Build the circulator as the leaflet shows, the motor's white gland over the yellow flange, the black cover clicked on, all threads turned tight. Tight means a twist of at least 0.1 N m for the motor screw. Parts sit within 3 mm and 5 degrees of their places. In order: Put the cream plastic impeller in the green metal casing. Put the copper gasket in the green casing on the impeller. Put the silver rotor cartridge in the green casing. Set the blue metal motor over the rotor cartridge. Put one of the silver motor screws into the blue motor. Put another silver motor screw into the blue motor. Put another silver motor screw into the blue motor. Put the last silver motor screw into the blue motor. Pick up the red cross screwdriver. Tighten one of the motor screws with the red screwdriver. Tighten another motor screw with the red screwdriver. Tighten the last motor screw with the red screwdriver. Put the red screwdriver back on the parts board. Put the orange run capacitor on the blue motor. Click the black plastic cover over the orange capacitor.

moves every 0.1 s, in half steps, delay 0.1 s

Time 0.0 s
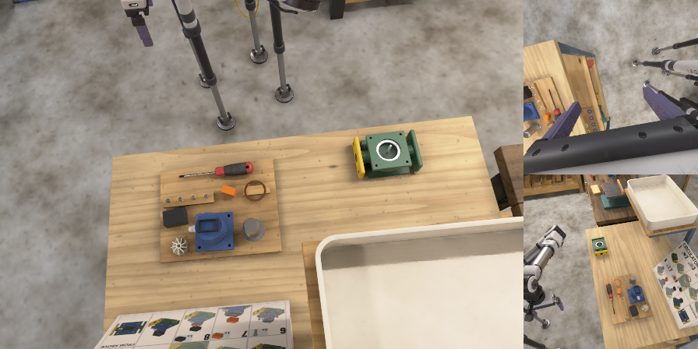C570 R415686416491600497491502600110e506654406

hold
R500494500
R500480500e500482500
R500464500e500464500
R500450500e500450500
R500446500e498448501
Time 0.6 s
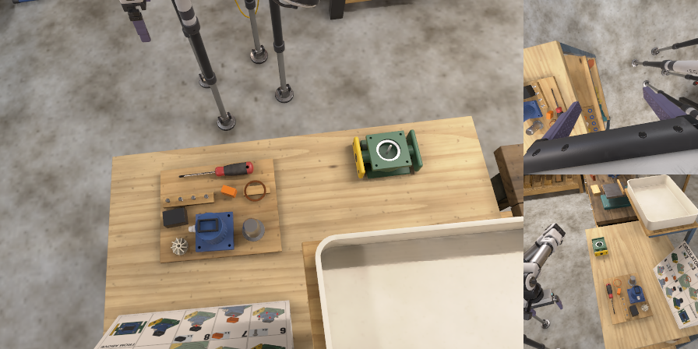C570 R415679416491600497491502600110e506648406

R500446500e498448501
R500454500e500452500
R500468500e502462499
R500486500
hold
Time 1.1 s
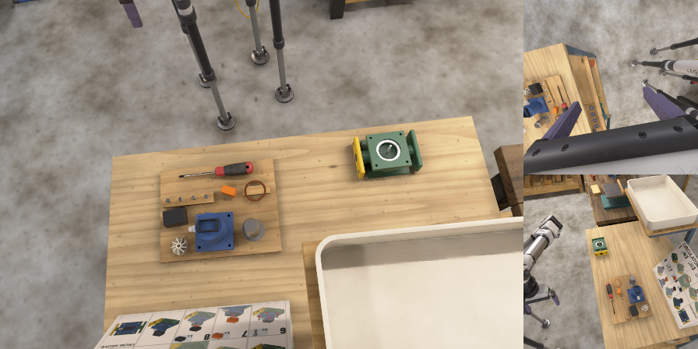C570 R415669417491600497491502600110e506637406

hold
hold
hold
B502500500
B510500500
B524500500
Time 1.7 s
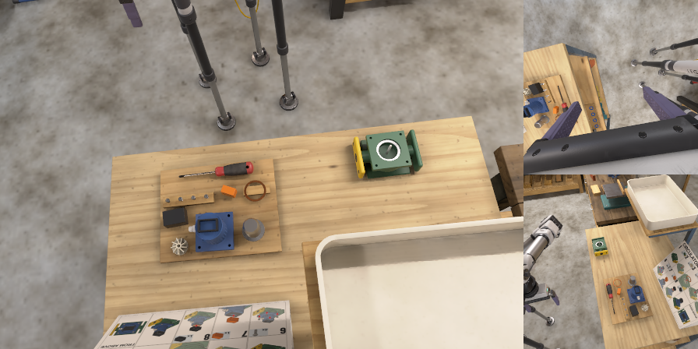C570 R416669416491600497491502600110e507637405

B534500500
B532500500
B519500500
hold
hold
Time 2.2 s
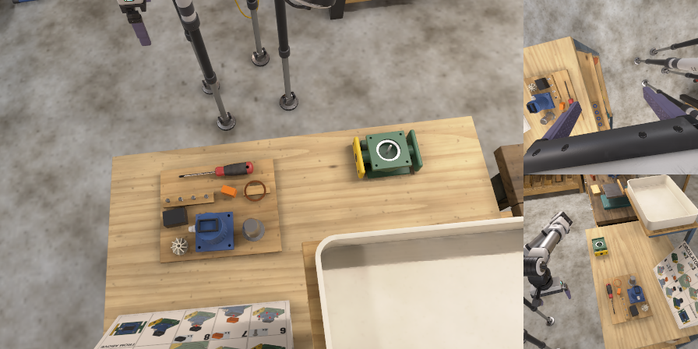C570 R421669404491600497491502600110e512638394

hold
hold
hold
hold
R498502494501496502460
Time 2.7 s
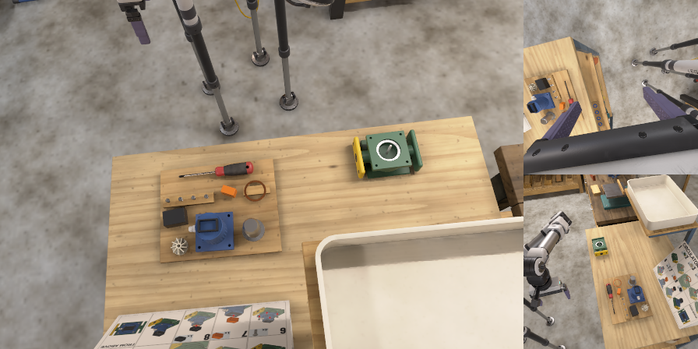C570 R421669405491600497491502600110e512637395

R499506484499490502460
R497512470499482504460
R494518458498476509460
R492522446497470511466
R492524438497466511500
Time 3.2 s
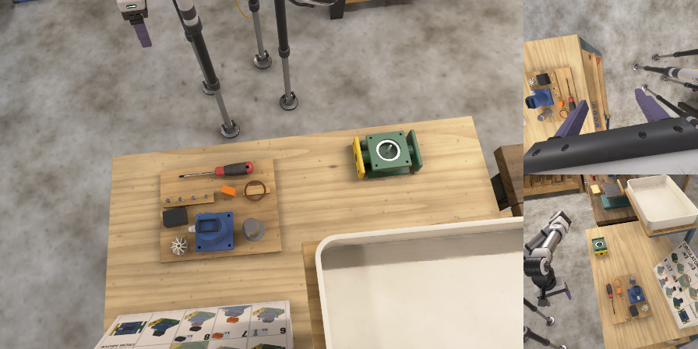C570 R420672398487599495477502597070e515639396

R492524433495464512500
R492526433495462512500
R492526433493462512500
R492526433493462512500
R492528433491464511500e504512499
